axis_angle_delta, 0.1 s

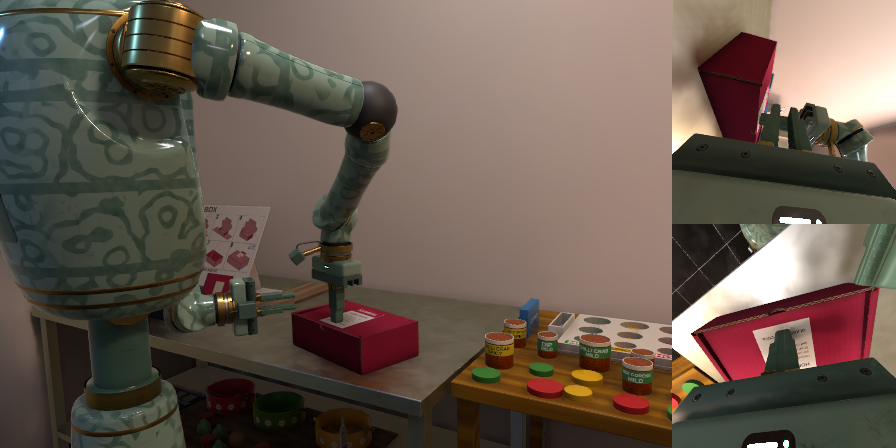R 405 -90 943, -1 2 -100, 2 100 2, 0. L 349 1 968, 94 -34 0, 0 1 100, 12. Base. Camera -266 -974 1273, 60 79 -12, 79 -61 -4

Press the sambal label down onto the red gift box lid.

right position: 0.0 0.0 -0.5; rotation: 0.23 0.97 0.08 0.3
left position: 0.1 0.0 -0.1; rotation: -0.22 0.97 -0.13 0.1
base: 0.0 0.0 0.0
